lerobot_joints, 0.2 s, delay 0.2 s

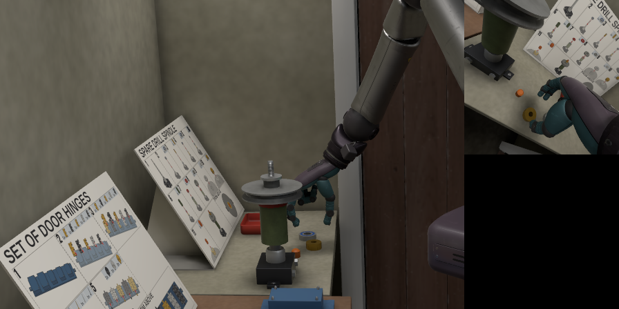R joints 7 39 -2 106 73 31 -115, 553 28 70, 0 0 -100, 73 69 0, 52, tips 15 13 124, 24 80 125, 6 80 125, -10 41 62, -22 39 56. Torso joints 675. Base. Camera -562 1080 559, 78 -59 -21, -61 -79 -7
{"j1.pos": 6.6, "j2.pos": 38.9, "j3.pos": -2.1, "j4.pos": 105.7, "j5.pos": 73.3, "j6.pos": 30.8, "j7.pos": -115.5, "grip.pos": 54, "thumb_x.pos": 15.1, "thumb_y.pos": 13.3, "thumb_z.pos": 124.2, "index_x.pos": 23.5, "index_y.pos": 80.1, "index_z.pos": 125.3, "middle_x.pos": 6.1, "middle_y.pos": 80.4, "middle_z.pos": 125.4, "ring_x.pos": -10.0, "ring_y.pos": 40.5, "ring_z.pos": 61.9, "little_x.pos": -21.8, "little_y.pos": 39.0, "little_z.pos": 56.2, "t1.pos": 675.1, "forward.pos": 0.0, "left.pos": 0.0, "turn_left.pos": 0.0}

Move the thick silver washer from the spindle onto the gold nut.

{"j1.pos": -2.9, "j2.pos": 23.7, "j3.pos": -8.0, "j4.pos": 105.7, "j5.pos": 54.8, "j6.pos": 38.8, "j7.pos": -91.2, "grip.pos": 55, "thumb_x.pos": 15.2, "thumb_y.pos": 12.6, "thumb_z.pos": 124.3, "index_x.pos": 23.5, "index_y.pos": 80.3, "index_z.pos": 125.3, "middle_x.pos": 6.1, "middle_y.pos": 81.2, "middle_z.pos": 125.6, "ring_x.pos": -9.8, "ring_y.pos": 41.0, "ring_z.pos": 65.5, "little_x.pos": -21.3, "little_y.pos": 38.7, "little_z.pos": 59.7, "t1.pos": 675.0, "forward.pos": -0.1, "left.pos": 0.1, "turn_left.pos": 0.0}
